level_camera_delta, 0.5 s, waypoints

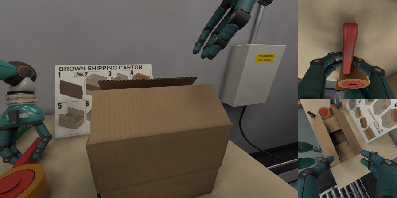R 122 -13 264, -43 89 13, 17 -6 98, 66, tips 0 -42 145, 12 41 147, -12 41 147. L -341 265 253, 12 93 -35, 94 1 34, 17, tips 0 17 145, 12 -17 146, -12 -18 147. Base. Head 0 20. Camera 300, 0 34 94, 100 0 0

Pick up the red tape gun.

R500500500500500500499t500500500i500500500m500499500 L502472494491500496484t500476488i500519493m500520492
